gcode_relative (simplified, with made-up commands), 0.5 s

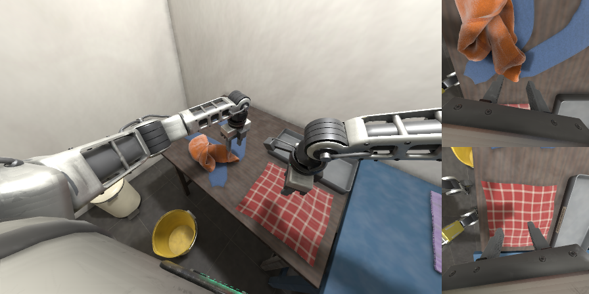R 377 -95 962, 14 -1 -99, 99 -8 14, 50. L 541 104 887, 0 1 -100, 81 -59 0, 48. Base. Head 18 48. Camera 115 24 1354, 64 21 -74, 31 -95 0

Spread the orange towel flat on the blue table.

T2 G91 G1 X2.6 Y-3.9 Z-4.1 A-0.1 B0.0 C-1.0 S47.5
